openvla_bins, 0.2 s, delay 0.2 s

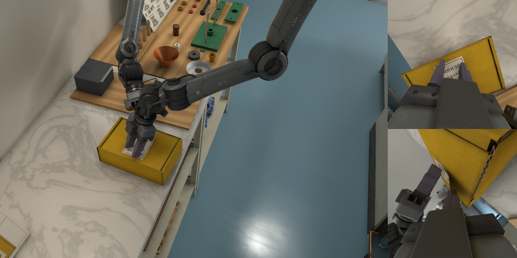R -168 -3 1280, 25 94 -23, 16 19 97, 0. L -200 66 1229, -35 76 55, -57 -64 52, 36. Base. Camera 1078, 5 -65 -75

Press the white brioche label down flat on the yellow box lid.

129 128 128 128 128 128 2 128 129 130 128 128 128 99 128 128 128
